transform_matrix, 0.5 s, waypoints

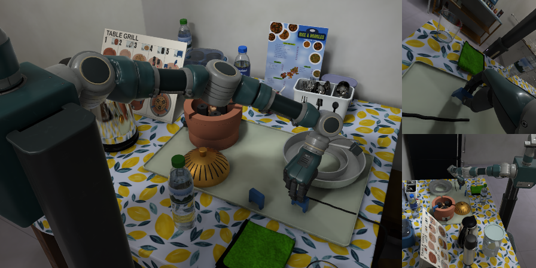R -303 -536 65, 1 0 -100, 9 100 0, 9, tips 16 34 124, 23 59 125, 7 57 126, -10 41 64, -22 39 58. Base. Camera -560 183 845, 53 -60 -60, -77 -63 -4
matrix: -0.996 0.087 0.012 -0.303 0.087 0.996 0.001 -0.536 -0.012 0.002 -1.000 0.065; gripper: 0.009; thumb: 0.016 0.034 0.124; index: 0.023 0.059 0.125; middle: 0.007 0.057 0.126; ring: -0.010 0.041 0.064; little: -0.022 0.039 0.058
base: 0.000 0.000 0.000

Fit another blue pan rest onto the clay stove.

matrix: -0.911 0.413 0.011 -0.219 0.413 0.911 -0.005 -0.544 -0.012 0.000 -1.000 0.126; gripper: 0.000; thumb: 0.017 0.051 0.118; index: 0.023 0.052 0.122; middle: 0.006 0.049 0.121; ring: -0.010 0.040 0.059; little: -0.021 0.040 0.054
